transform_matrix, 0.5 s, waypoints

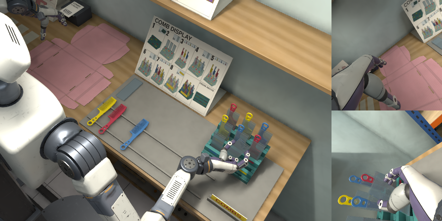R 557 -491 157, 100 0 1, 0 -97 -23, 46, tips 15 14 124, 24 76 125, 7 76 125, -10 42 56, -22 42 51. L 468 391 294, 0 0 -100, -100 0 0, 96, tips 15 12 123, 21 -106 124, 4 -106 125, -13 -107 122, -28 -104 102. Camera -146 -618 1272, 48 33 -81, 61 -79 4
right matrix: -0.005 0.003 1.000 0.557 -0.230 -0.973 0.002 -0.491 0.973 -0.230 0.006 0.157; gripper: 0.046; thumb: 0.015 0.014 0.124; index: 0.024 0.076 0.125; middle: 0.007 0.076 0.125; ring: -0.010 0.042 0.056; little: -0.022 0.042 0.051
left matrix: 0.001 -1.000 0.000 0.468 -1.000 -0.001 0.000 0.391 0.000 0.000 -1.000 0.294; gripper: 0.096; thumb: 0.015 0.012 0.123; index: 0.021 -0.106 0.124; middle: 0.004 -0.106 0.125; ring: -0.013 -0.107 0.122; little: -0.028 -0.104 0.102

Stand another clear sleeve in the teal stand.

right matrix: -0.009 0.004 1.000 0.557 -0.192 -0.981 0.002 -0.494 0.981 -0.192 0.010 0.147; gripper: 0.031; thumb: 0.016 0.028 0.122; index: 0.023 0.067 0.124; middle: 0.007 0.069 0.123; ring: -0.011 0.041 0.057
